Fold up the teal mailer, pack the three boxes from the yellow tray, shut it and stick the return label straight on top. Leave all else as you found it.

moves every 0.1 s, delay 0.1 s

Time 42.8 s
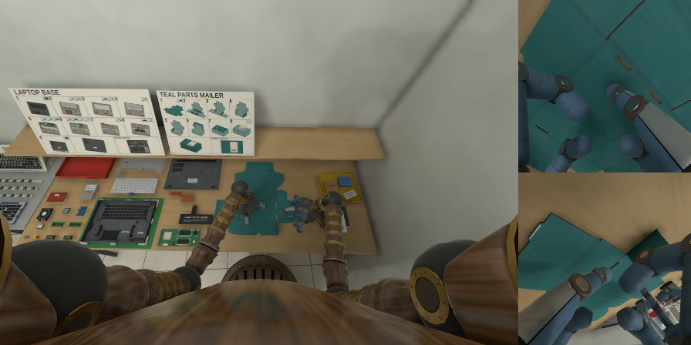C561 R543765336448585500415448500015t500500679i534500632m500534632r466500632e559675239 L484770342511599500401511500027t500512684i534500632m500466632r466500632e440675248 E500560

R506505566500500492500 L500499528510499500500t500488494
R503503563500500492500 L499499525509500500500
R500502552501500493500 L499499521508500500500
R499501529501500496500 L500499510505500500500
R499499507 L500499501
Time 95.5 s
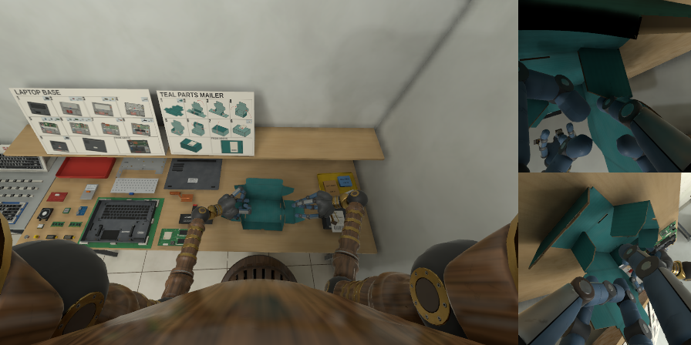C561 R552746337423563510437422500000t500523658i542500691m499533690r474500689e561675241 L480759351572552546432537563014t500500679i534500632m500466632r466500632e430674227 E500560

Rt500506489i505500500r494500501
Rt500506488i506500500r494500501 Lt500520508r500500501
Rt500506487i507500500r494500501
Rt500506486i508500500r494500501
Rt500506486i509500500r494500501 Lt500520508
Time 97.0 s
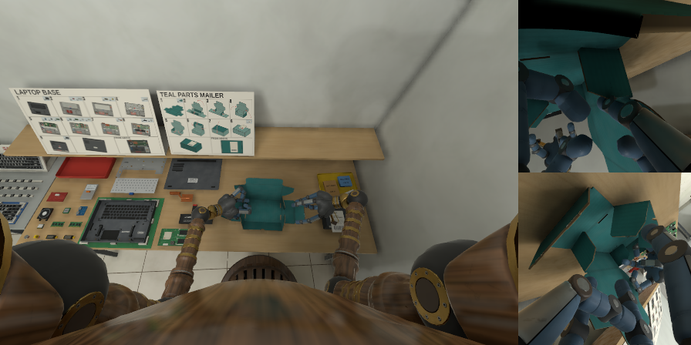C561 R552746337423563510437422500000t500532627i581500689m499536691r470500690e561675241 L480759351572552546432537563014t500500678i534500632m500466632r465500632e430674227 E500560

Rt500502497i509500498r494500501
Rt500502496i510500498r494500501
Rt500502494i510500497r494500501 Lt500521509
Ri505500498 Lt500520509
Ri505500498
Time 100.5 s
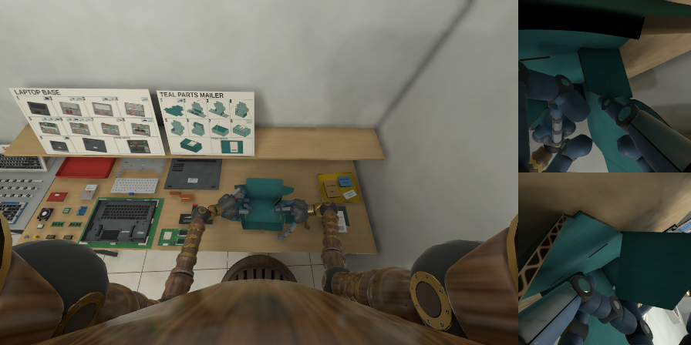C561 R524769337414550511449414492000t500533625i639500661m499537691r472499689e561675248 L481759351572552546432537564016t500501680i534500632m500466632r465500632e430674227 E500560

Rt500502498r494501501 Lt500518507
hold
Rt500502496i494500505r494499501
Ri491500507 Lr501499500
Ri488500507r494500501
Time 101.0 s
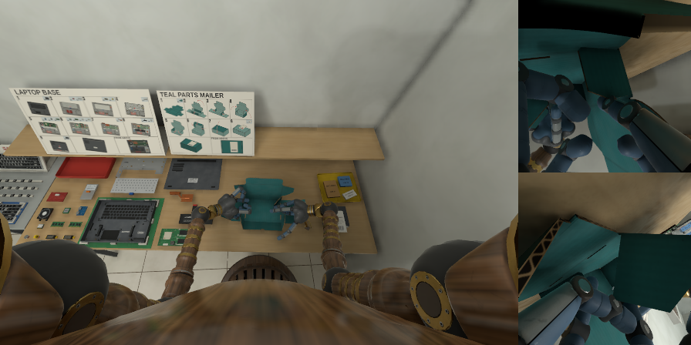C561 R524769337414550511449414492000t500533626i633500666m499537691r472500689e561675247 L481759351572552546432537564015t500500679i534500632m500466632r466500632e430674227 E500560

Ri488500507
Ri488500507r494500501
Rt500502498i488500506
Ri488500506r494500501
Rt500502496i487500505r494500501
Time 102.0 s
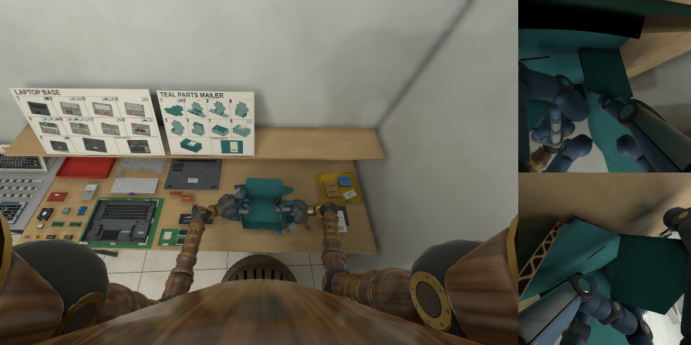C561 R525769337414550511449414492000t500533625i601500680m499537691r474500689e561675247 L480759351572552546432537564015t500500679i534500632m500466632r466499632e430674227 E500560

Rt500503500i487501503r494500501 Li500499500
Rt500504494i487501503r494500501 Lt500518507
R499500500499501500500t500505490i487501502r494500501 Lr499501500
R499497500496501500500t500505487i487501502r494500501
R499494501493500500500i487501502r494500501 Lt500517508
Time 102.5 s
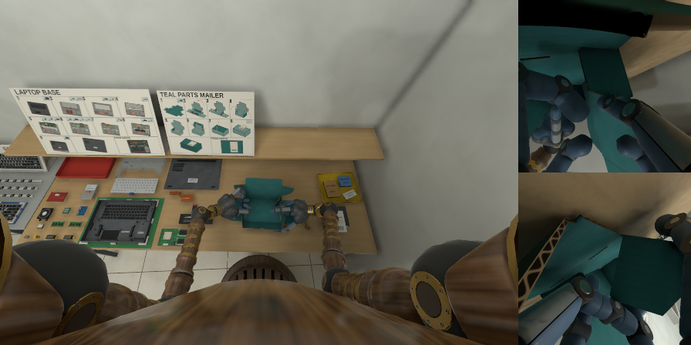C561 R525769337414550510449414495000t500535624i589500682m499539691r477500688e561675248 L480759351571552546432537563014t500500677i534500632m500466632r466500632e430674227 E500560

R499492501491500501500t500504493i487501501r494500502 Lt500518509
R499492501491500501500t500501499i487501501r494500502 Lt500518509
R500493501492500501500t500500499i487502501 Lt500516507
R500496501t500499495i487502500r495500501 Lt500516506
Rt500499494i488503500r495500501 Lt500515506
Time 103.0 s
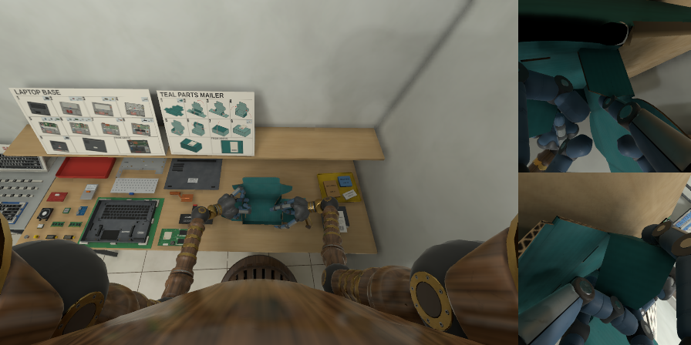C561 R524765337413550503450413506000t500533624i573499683m499538691r473500689e561675250 L480759351571552547432536563015t500501679i534499632m500466632r465500632e430674226 E500560

Rt500500496i491504499 Lt500515507
R500500500500500500500t500501498 L500500500500500500500
Rr494500501
Rt500502499i495503500 Lt500508503
Ri495503500 Lt500506502
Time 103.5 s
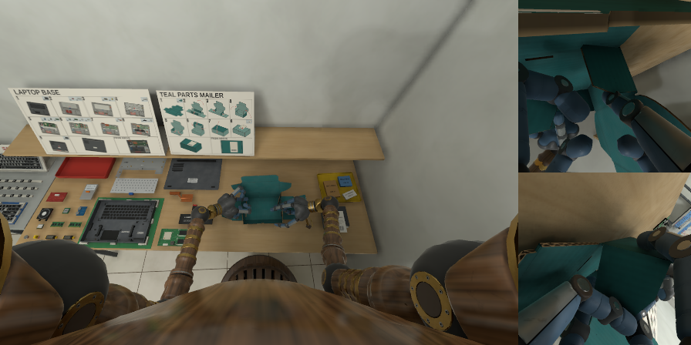C561 R525765336413550503450413506000t500533625i566501683m499537691r473500689e561675249 L480758351571553547431536563023t500508683i534499632m500466632r465500632e430674225 E500560

Rt500502497i494503499 Lt500505502
Ri494503499 Lt500506502
Ri494503499 Lt500505502
R499499499498501500500i494503499 L501508499499501498500t500503501
R499497499496501500500 L503513498498501497500t500503501
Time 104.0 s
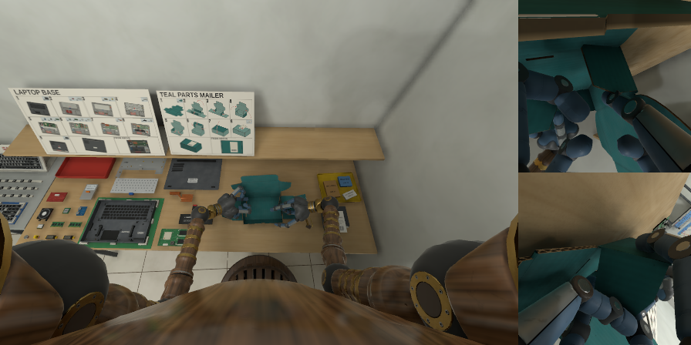C561 R524765336414550502450414508000t500534624i563501682m499537691r473500689e561675250 L480759351572552547432537564019t500505681i534499632m500466632r465500632e430674226 E500560

R500496499496501501500t500501500 L504514497t500503502
R500496500497501501500t500501499 Lt500504502
Rt500501497r494500501 Lt500503502
Lt500503501
R500498500499500500500r494500501 Lt500504502
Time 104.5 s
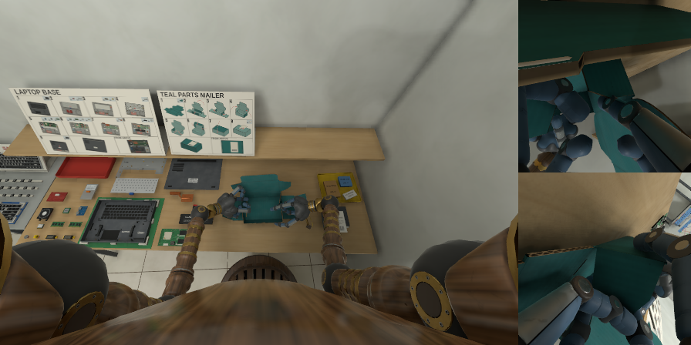C561 R525764336413550501450414511000t500533624i563499682m499537691r474500689e561675250 L480759352572552547432537564014t500500678i534499632m500466632r465500632e431674227 E500560

Rr494500501
Rr494500501 Lt500505503r501499500
Rt500501499
R500500499500500500500 L500500499500500500500
Rt500502498
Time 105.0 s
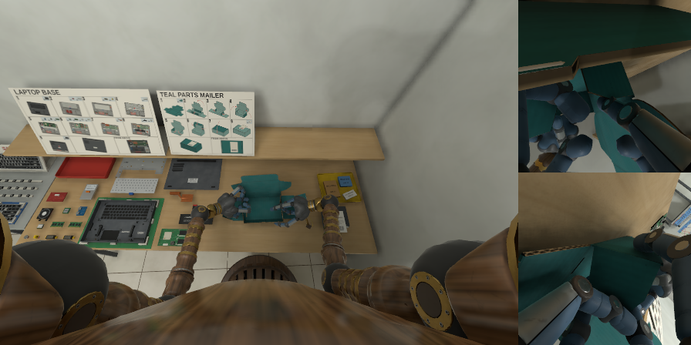C561 R524764336414550500450414511000t500533624i562501682m499537691r474500689e561675250 L480759352571552547432536564015t500501679i534499632m500466632r466499632e431674227 E500560

R500499499 L501500500
R500499499 Lt500502501
Rr494498501
hold
L501503498t500501500
L502507496499500499500
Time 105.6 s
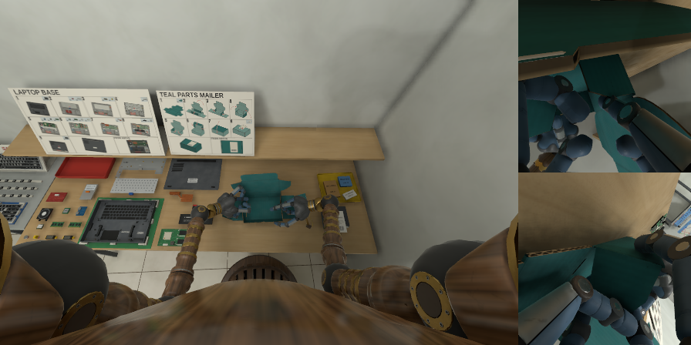C561 R524764336414550500450414511000t500533624i562502682m499538691r474500689e561675249 L480759352571552547432536564015t500501679i534499632m500466632r466499632e431674227 E500560

R501500500499501501500 L504510493498500498500
R501502500r494500501 L503509494t500504502r500501500
R500503500r494501501 L503509494r499501500
R500504500
R500504500
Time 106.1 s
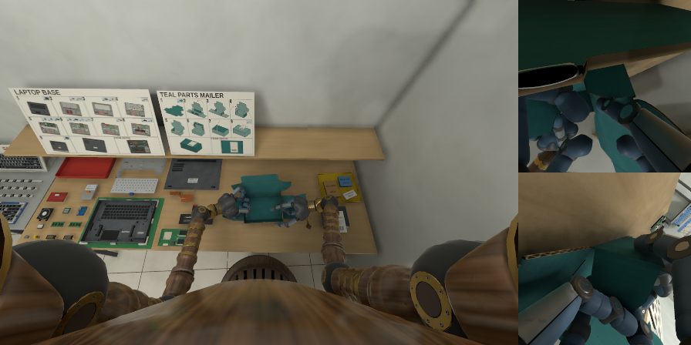C561 R525765336413550500451414511000t500534624i562502682m499538691r474501689e561675251 L480760352572551547432537563012t500497677i534499632m500466632r466500632e431674227 E500560

Rt500501500 Lt500506503
Rt500501499r494499501
R499500500
hold
Rt500501497i513500500m500499500 L501509494t500506504
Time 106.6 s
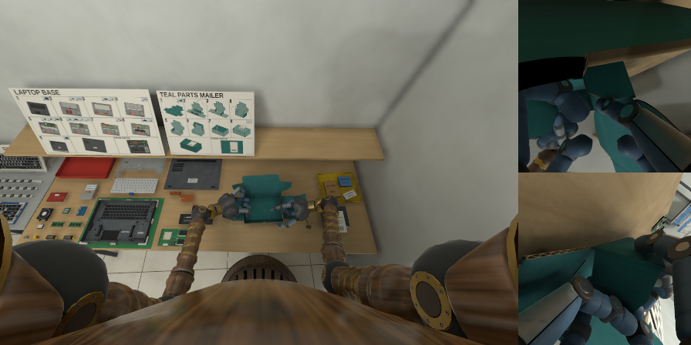C561 R525766336413550500451414511000t500534624i562502682m499538691r474501689e561675252 L481760352572552547432537564011t500497676i534499632m500466632r465500632e431674227 E500560

Rm500499500r494498501
Rt500501498i513500500m500499500r494497501 Lt500506504
Rt500501500i513500499m500498500r494499501 Lt500507503r500500499
Ri513501499r494501501 Lt500506503
Rt500501497i513501499r494502502
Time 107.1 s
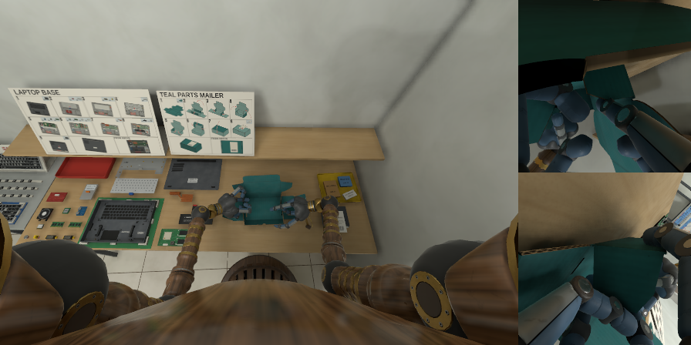C561 R524766336413550501451414512000t500533625i579502682m499542692r476498688e561675251 L481760352572552547432537564011t500496677i534499632m500466632r465500632e431674227 E500560

Ri513502498m500494499r494501502 Lt500510505
Rt500501497i513501498r495501501 Lr500500501
Ri513500497r495501501
Ri513499497r495501501 Lt500513506
Rt500501500i513499496r494500501 Lt500514507
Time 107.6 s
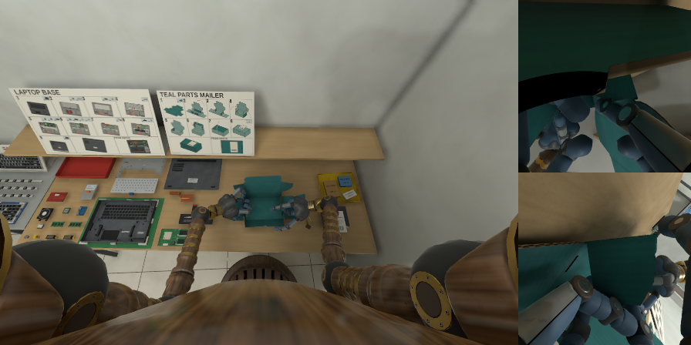C561 R524766336413550501451414512000t500534624i599503679m499540691r475500689e561675252 L481761351572552546432538563010t500495676i534499632m500466632r465500632e431674227 E500560

Rt500501499i513499496
Rt500501497i513500495 Lt500513507
Rt500501497i512500495 Lt500514507
Ri512499494r494500501
Ri512498494r494500501 Lt500514507
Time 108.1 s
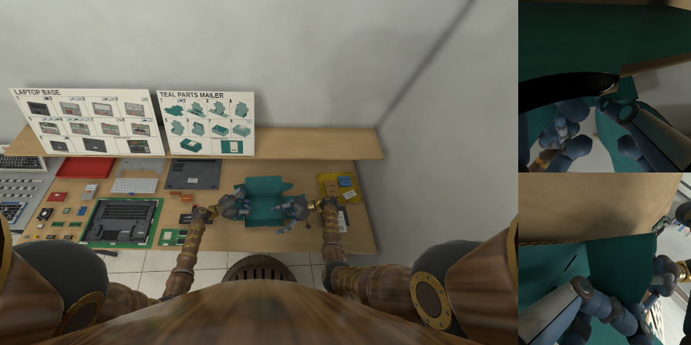C561 R524766337413550501451414512000t500534624i619502672m499541691r476500688e561675252 L481760351572552546432538563011t500496676i534499632m500466632r465500632e431674227 E500560

Ri512498494
Rt500501500i511499494r494500502
Rt500501499i509500495r494500502 Lt500515507
Rt500501498i507500495
Rt500501497i506500496r495500501
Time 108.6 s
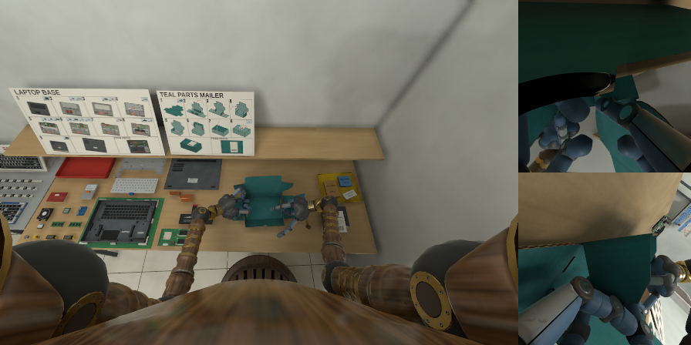C561 R524766336413550501451414512000t500534624i635500664m499541691r473500689e561675252 L481760351572552546432538563011t500497676i534499632m500466632r465500632e431674227 E500560

Ri505500497r495500501 Lt500516508
Lt500515508
hold
Rt500501500r494500501 Lt500513506
R501499500 Lt500513506
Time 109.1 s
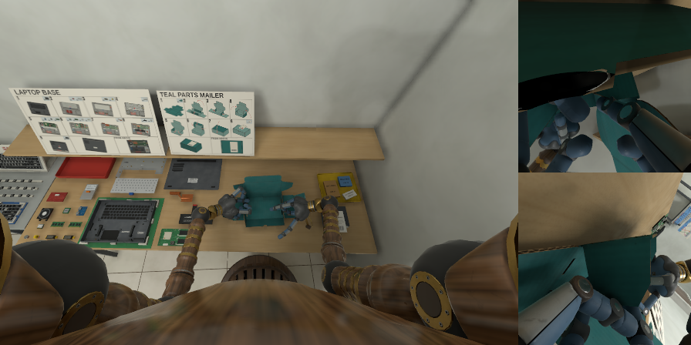C561 R524766336413550501451414512000t500534624i640500661m499541691r472500689e561675252 L481760351572552546432538563013t500498678i534499632m500466632r465500632e431674227 E500560

R504495500t500501498r494499501 Lt500514506
R508491500r494500501 Lt500514507
R512488500
R514485500 Lt500513507
R516484500 Lt500513507
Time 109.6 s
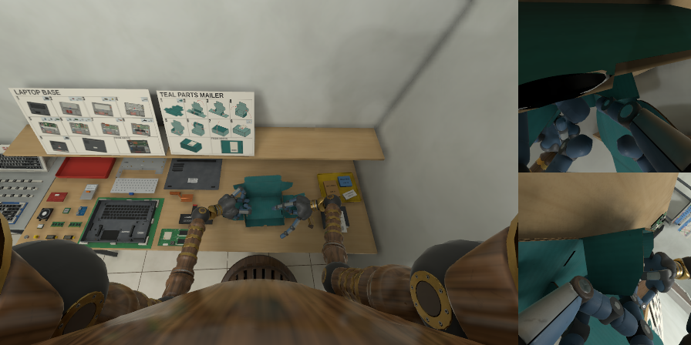C561 R530761337413550501451414512000t500534623i640500661m499541691r472500689e561675250 L481760351572552547432538563013t500498678i534499632m500466632r465500632e431674227 E500560

R518484501t500501500 Lt500514506
R519483503 Lt500514506
R521483506500499500500t500501498
R526483510503497496500
R529482515507495492500 Lt500514507
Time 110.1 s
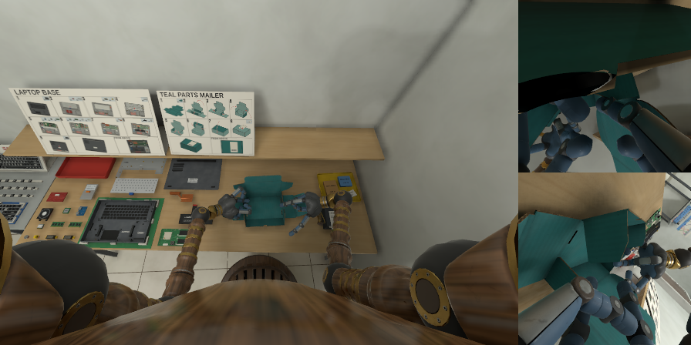C561 R540753339414551500450414511000t500534624i640500661m499541692r472500689e562675252 L481760351572552547432538563012t500498677i534499632m500466632r465500632e431674227 E500560

R528484518509494490500
R524487516509494490500
R513493509506496494500t500501500 Lt500514507
R503498503
Rt500501498
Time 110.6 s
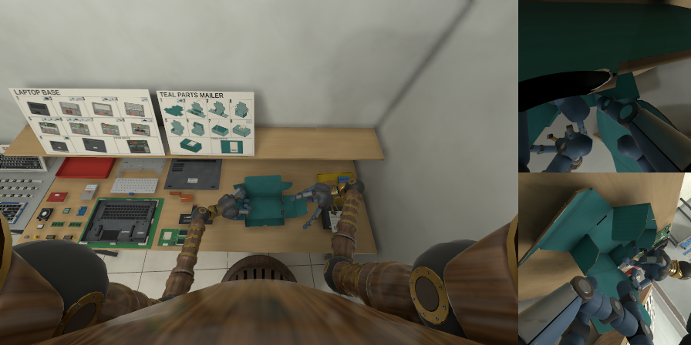C561 R552747346422562501438422495000t500534625i640500661m499541692r472500689e563675255 L481760351572552546432538563013t500499678i534499632m500466632r465500632e431674227 E500560

Lt500514506
Lt500514506
hold
R499499499 Lt500516507
Rt500501500
hold
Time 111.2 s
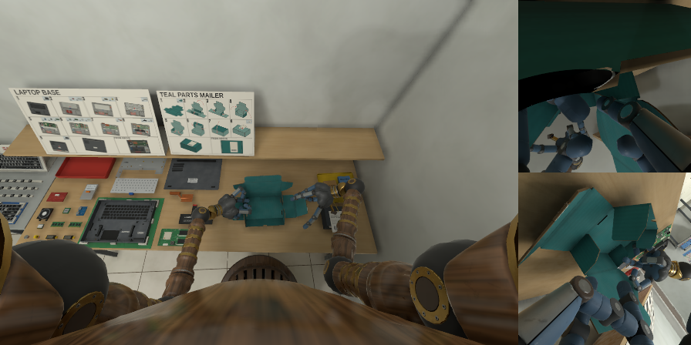C561 R552746346422562501438422495000t500534625i640500661m499541692r472500689e563675255 L481760351572552547432537563013t500498677i534499632m500466632r465500632e431674227 E500560

Rt500501498 Lt500514507
Lt500515507
Lt500514507
Rt500500498 Lt500512506
hold
Rt500501500
Rt500501500
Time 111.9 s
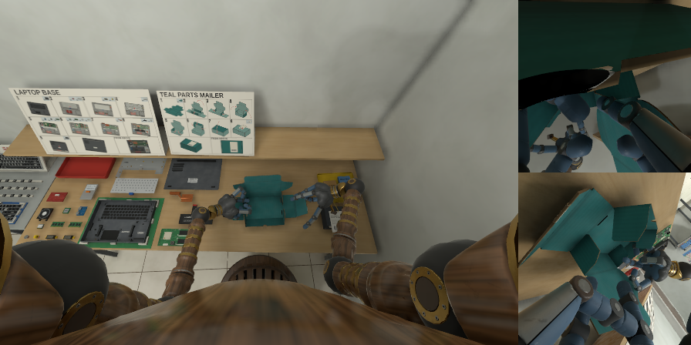C561 R552746346422562501438422495000t500533624i640500661m499541691r472500689e563675255 L481760351572552547432537563013t500498678i534499632m500466632r465500632e431674227 E500560

Rt500501498
hold
hold
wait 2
Rt500501500
hold
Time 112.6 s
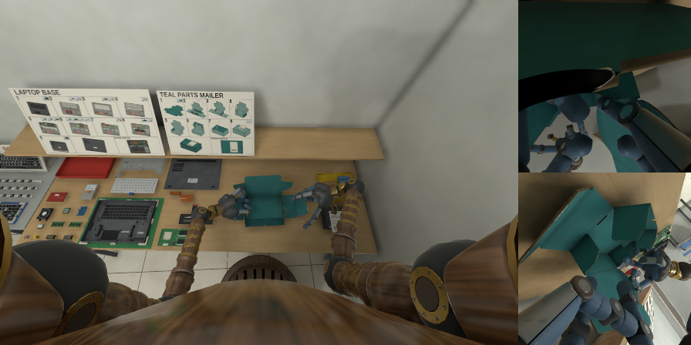C561 R552746346422562501438422495000t500534624i640500661m499541691r472500689e563675255 L481760351572552547432537563013t500498678i534499632m500466632r465500632e431674227 E500560

Rt500501498
Lt500512506
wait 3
Rt500501500
hold
Rt500501498
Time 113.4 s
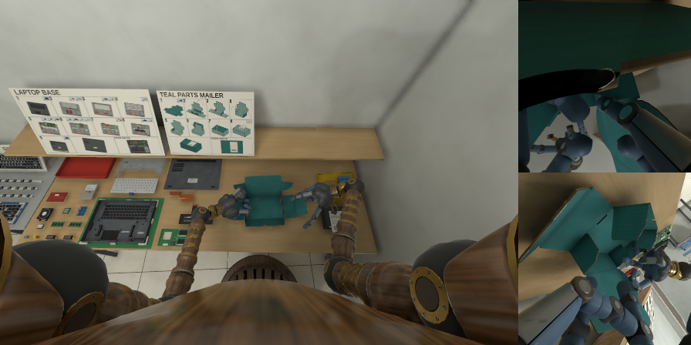C561 R552746346422562501438422495000t500534623i640500661m499541692r472500689e563675255 L481760351572552546432537563013t500498678i534499632m500466632r465500632e431674227 E500560

Lt500513506
hold
hold
hold
Rt500501500
hold
Rt500501498
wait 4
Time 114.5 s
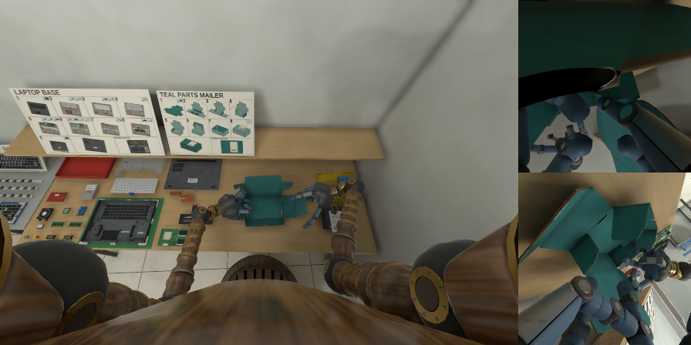C561 R552746346422562501438422495000t500534623i640500661m499541692r472500689e563675255 L481760351572552547432537563013t500498678i534499632m500466632r465500632e431674227 E500560

Rt500501500
hold
Rt500500498
hold
hold
Rt500501498
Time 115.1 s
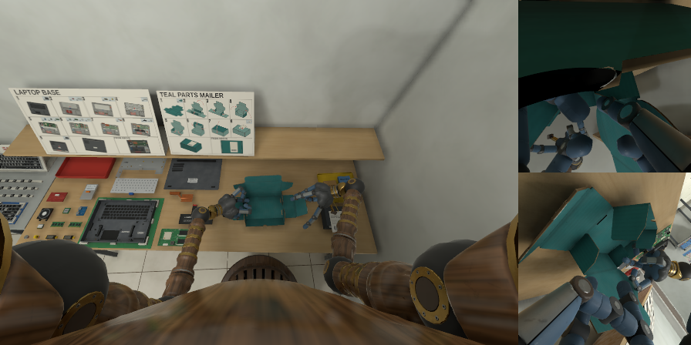C561 R552746346422562501438422495000t500533623i640500661m499541691r472500689e563675255 L481760351572552547432537563013t500498678i534499632m500466632r465500632e431674227 E500560

hold
Rt500501500
hold
Rt500501498
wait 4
Rt500501500
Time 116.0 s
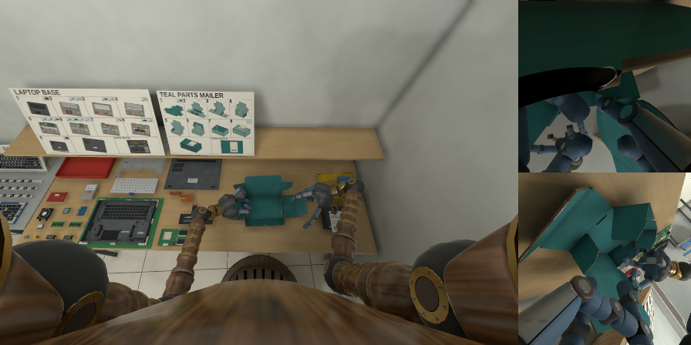C561 R552746346422562501438422495000t500534623i640500661m499541691r472500689e563675255 L481760351572552547432537563013t500498678i534499632m500466632r465500632e431674227 E500560

hold
Rt500501498
Lt500512506
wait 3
Rt500501500 Lt500512505
hold
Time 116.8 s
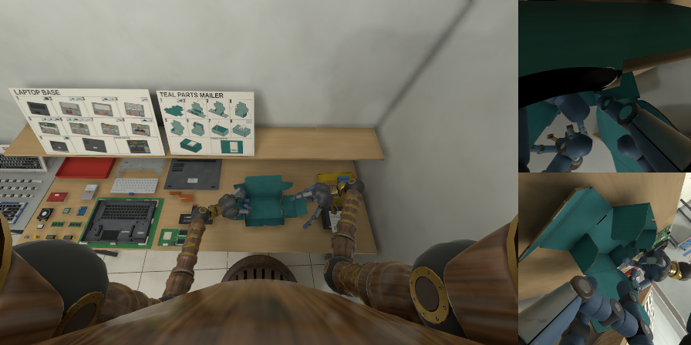C561 R552746346422562501438422495000t500534624i640500661m499541691r472500689e563675255 L481760351572552547432537563013t500499678i534499632m500466632r465500632e431674227 E500560

Rt500501498 Lt500513506
Lt500512506
Lt500513507
Rt500503508i480501514m500493499r501503499 Lt500511505
Rt500501527i433503530 Lt500511505
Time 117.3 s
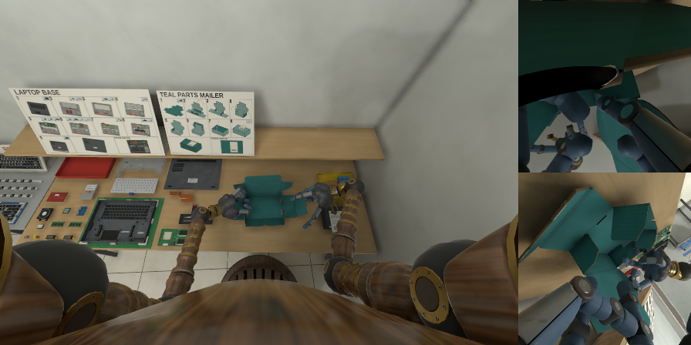C561 R552746346422562501438422495000t500536627i631501667m499543692r475502689e563675255 L481760351572552547432537563013t500498677i534499632m500466632r465500632e431674227 E500560

Rt500496533i394505526m500493499r502503499 Lt500512505
Rm500493499r491501502 Lt500511506
Rt500487518i447502502m500490499 Lt500510505
Rt500495505m500494499 Lt500509505
Ri494500499m500494499 Lt500510505
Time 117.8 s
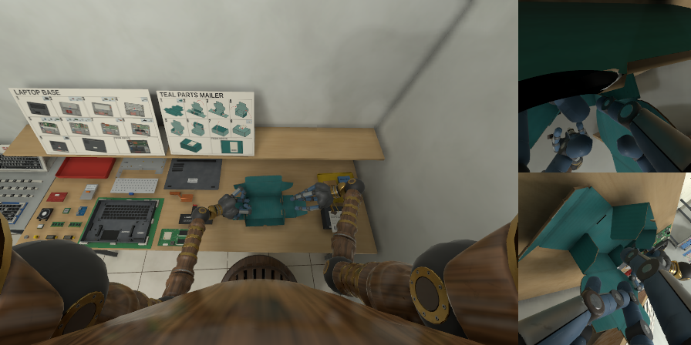C561 R552746346422562501438422495000t500528660i535505690m499542692r474503689e563675255 L481761351572552546432538563011t500497676i534499632m500466632r465500632e431674227 E500560

Rt500502498r494500501 Lt500512506
Rm500495499r501500499 Lt500510506
Rt500501499m500491498r494497501
Rr494497501 Lt500511506
Rt500502499m500491498r494497502
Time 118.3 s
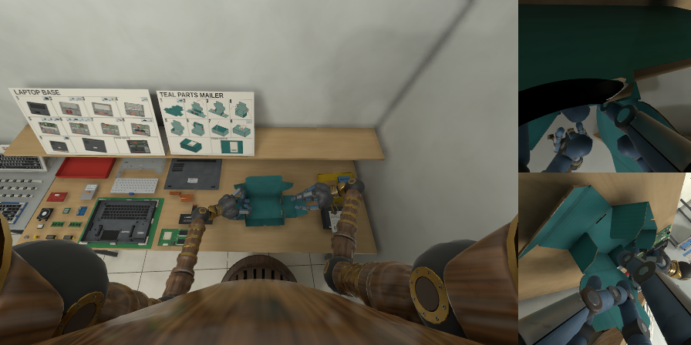C561 R552746346422562501438422495000t500526661i532505689m499539691r476501688e563675255 L481761350572552546432538563013t500499679i534499632m500466632r465500632e431674227 E500560

Rr494499502 Lt500513505
hold
Rr495500501 Lt500511505
Rr495500501 Lt500512506
hold
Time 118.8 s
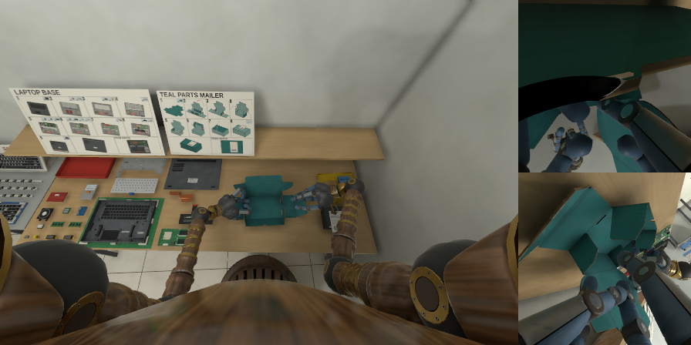C561 R552746346422562501438422495000t500526662i532505689m499539691r472500689e563675255 L481761351572552546432538563013t500499678i534499632m500466632r465500632e431674227 E500560

Rr494500501 Lt500512505
hold
Lt500513506
Lt500514507
Lt500514507
R500498500
R501491500 Lt500512506
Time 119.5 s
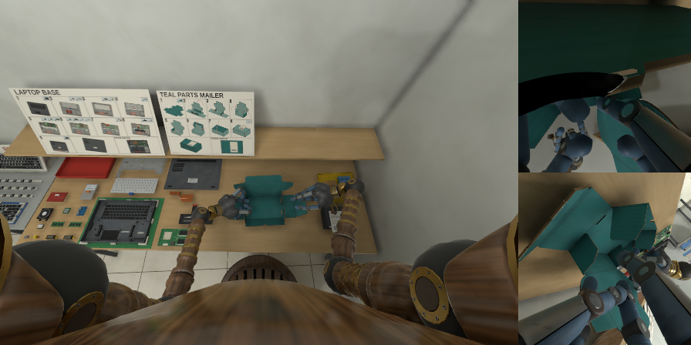C561 R552746346422562501438422495000t500526662i532505689m499539691r472500689e563675255 L481761351572552546432538563013t500499677i534499632m500466632r465500632e431674227 E500560

R501483500 Lt500511506
R501480500
R501481500 Lt500509505
R501488499 Lt500510505
hold
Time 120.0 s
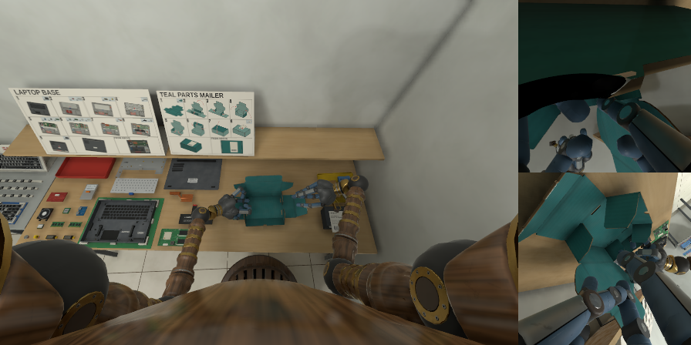C561 R553738346422563502437422495000t500526662i532505689m499539691r472500689e563675253 L481761351572552546432538563014t500499679i534499632m500466632r465500632e431674227 E500560

hold
hold
Rt500501499m500496499r494500501
Rt500488508i512499502m501503499r482500503
Rt500450526i535498502m501531499r457500502 Lt500510504
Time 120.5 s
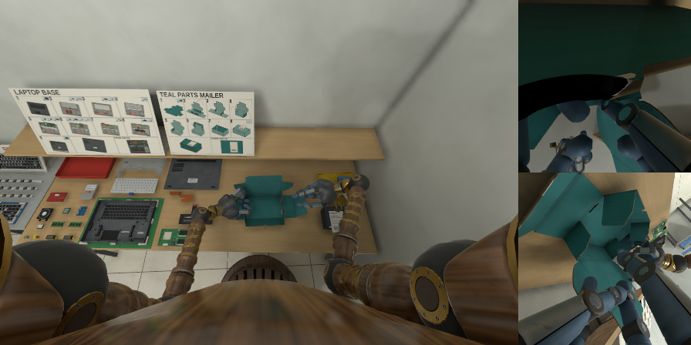C561 R553737346422562501438422495000t500521666i537505690m499539691r465500691e563675253 L481761351572552546432538563014t500499679i534499632m500466632r465500632e431674227 E500560

Rt500410529i560496496m501557493r432500495 Lt500511504
Rt500384511i558496491m501564489r439500490
Rt500409494i548497488m500543490r455500489 Lt500512506
Rt500449488m500523492r476500491 Lt500513507
Rm500513495r485500493 Lt500513507
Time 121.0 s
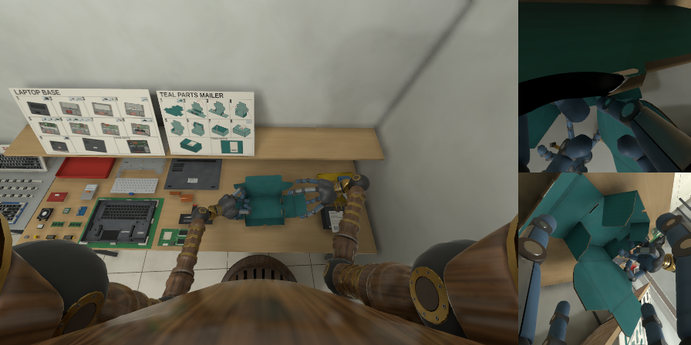C561 R553737346422562501438422495193t500392681i607500681m500604682r397500682e563675253 L481761351572552546432538563014t500499678i534499632m500466632r465500632e431674227 E500560

Rt500496497 Lt500511505
Rt500495496i507500496m500505497 Lt500512506
Rt500510503i508500496m500487504r495500497
Rt500520506i510500495m500487504r497500498 Lt500511505
Ri512500494m500487504r499500498 Lt500511505
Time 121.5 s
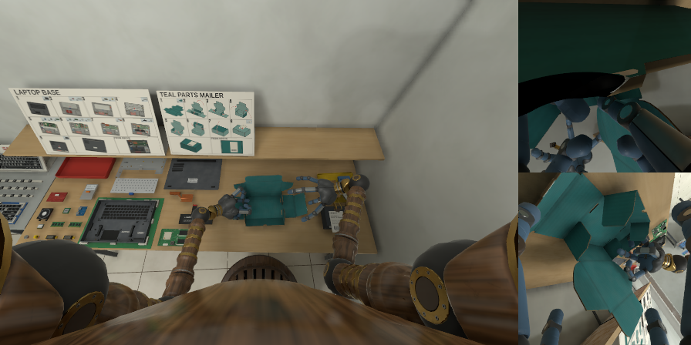C561 R553737346422562501438422495177t500403683i617500676m500600682r389500678e563675253 L481761351572552546432538563014t500499678i534499632m500466632r465500632e431674227 E500560

Rt500521505i511500494m500487503r501500500
Rt500525502i510500494m500487502r503500500 Lt500511505
Rt500527501i509500495m500487503r504500501 Lt500511505
Rt500526499i509500494m500487502 Lt500510505
Rt500526496i508500494m500489501r504500500 Lt500509505
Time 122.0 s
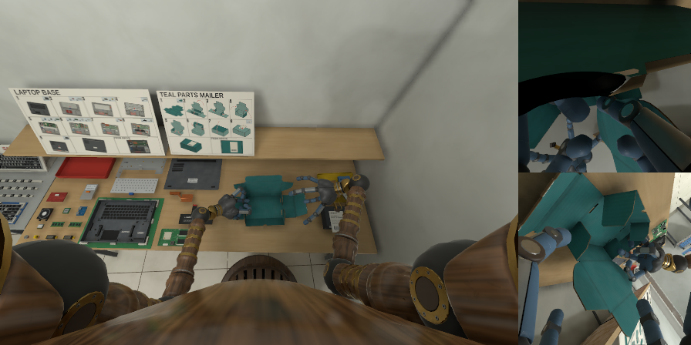C561 R553737346422562501438422495121t500440686i632500667m500581686r393500678e563675253 L481761351572552546432538563013t500499678i534499632m500466632r465500632e431674227 E500560

Rt500525494i506500495r504500500
Rt500525492i507500494m500495499r504500500 Lt500509505
Rt500524490m500495499r505500500 Lt500510505
Rt500523488m500495499
Rt500507501i501500499m500503498
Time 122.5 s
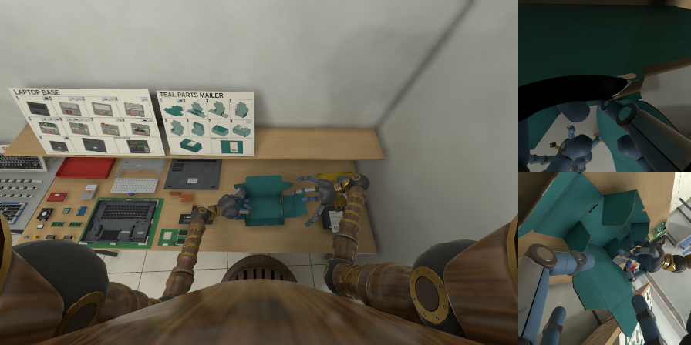C561 R553737346422562501438422495073t500479672i639500661m500572685r400500679e563675253 L481761351572552546432538563013t500499678i534499632m500466632r465500632e431674227 E500560

Rt500510499m500495499
Rt500510499m500494499
Rt500519488m500492499 Lt500510505
Rt500518488m500494499
Rt500516488m500495498 Lt500511505
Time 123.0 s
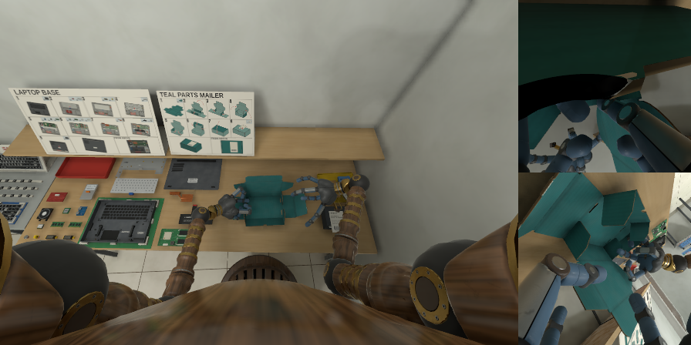C561 R553737346422562501438422495046t500499664i639500661m500565683r401500679e563675253 L481761351572552546432538563014t500500679i534499632m500466632r465500632e431674227 E500560

Rt500513490m500495498
Rt500512491m500495498
Rt500511491m500495498
Rt500511491m500495498 Lt500512505
Rt500511488m500495498
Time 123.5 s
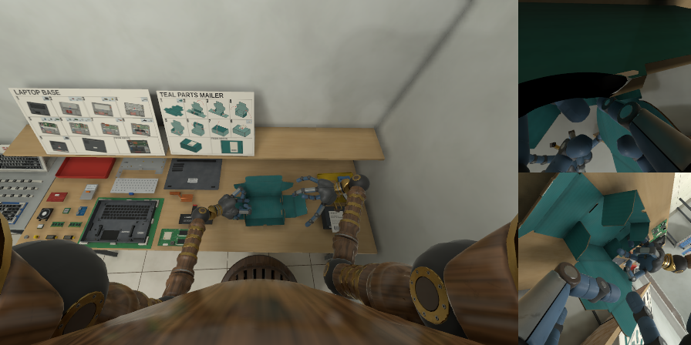C561 R553737346422562501438422495022t500516651i639500661m500558680r401500679e563675253 L481761351572552546432538563014t500499678i534499632m500466632r465500632e431674227 E500560

Rt500511485
Rt500511481
R499501500t500510482
R497510500t500508486 Lt500512506
R495520500500501500500t500504492 Lt500511506
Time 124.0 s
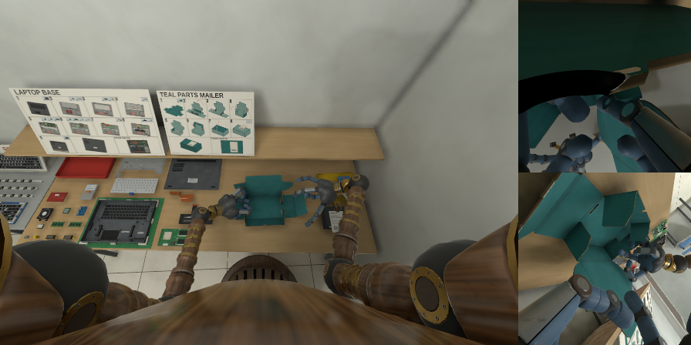C561 R552741346422562501438422495002t500533624i639500661m500555679r401500679e563675254 L481761351572552546432538563013t500499677i534499632m500466632r465500632e431674227 E500560

R494524499500501501500t500502495
R493523500501501501500t500500497 Lt500509505
R491519500
R490513499500501501500
R490510498
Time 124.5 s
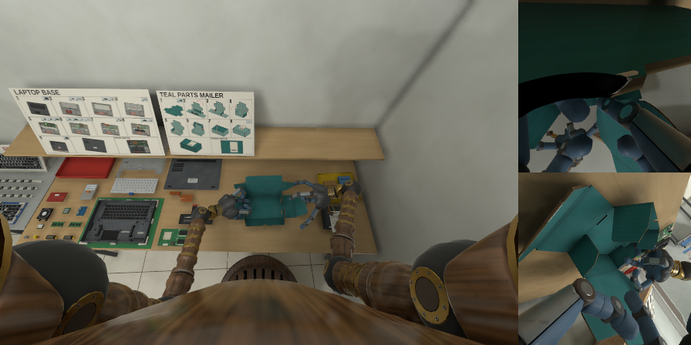C561 R548751346420560502440420496001t500534620i639500661m500555679r401500679e563675255 L481761351572552546432538563013t500499678i534499632m500466632r465500632e431674227 E500560

R489508498500500501500
R487507499500500502500
R487508499500500502500
R487509499501500502500
R486510499501500502500
